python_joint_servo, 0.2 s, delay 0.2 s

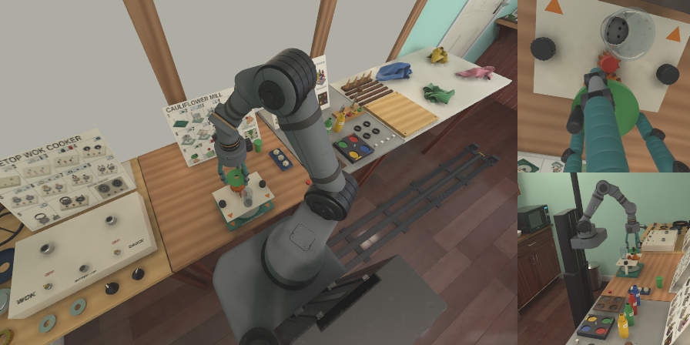R joints 70 -93 27 116 -14 42 141, 422 -20 170, 2 -2 -100, -81 59 -3, 77. Torso joints 874. Base. Head -31 55. Camera 1 131 837, 49 -29 -82, -52 -86 0
arm.servo_j([1.214, -1.631, 0.476, 2.022, -0.236, 0.738, 2.462])
arm.gripper.move(0.077)
torso.move(0.874)
base.move(0.000, 0.000, 0.000)
head.move(-0.543, 0.966)

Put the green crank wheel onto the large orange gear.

arm.servo_j([1.210, -1.660, 0.530, 2.033, -0.288, 0.674, 2.563])
arm.gripper.move(0.065)
head.move(-0.542, 0.966)
